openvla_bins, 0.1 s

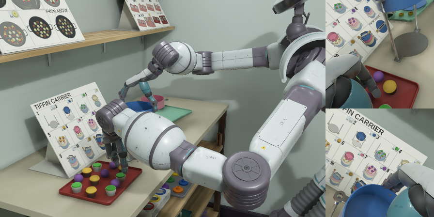R -109 -7 1476, -3 96 27, -92 -13 38, 119, tips 21 -27 145, 30 133 152, 6 131 155. L -152 202 1272, 18 94 30, 50 18 -85, 28, tips 21 -24 153, 22 -92 155, 8 -54 93. Base. Camera 635, 1 -96 -29

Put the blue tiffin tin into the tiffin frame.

128 130 129 128 128 128 255 128 128 128 128 128 128 128 128 128 128 128 128 128 128 128 61 128 128 128 128 128 128 128 128 128 128 128 128
